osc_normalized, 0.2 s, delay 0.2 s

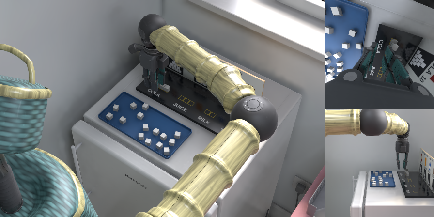R 773 196 923, 1 -1 -100, 100 -3 1, 24. Base. Camera -217 -559 2236, 53 38 -76, 59 -81 0

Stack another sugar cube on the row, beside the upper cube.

[-0.313, -0.011, -0.051, 0.001, 0.000, -0.037, 0.58, 0.000, 0.000, 0.000]
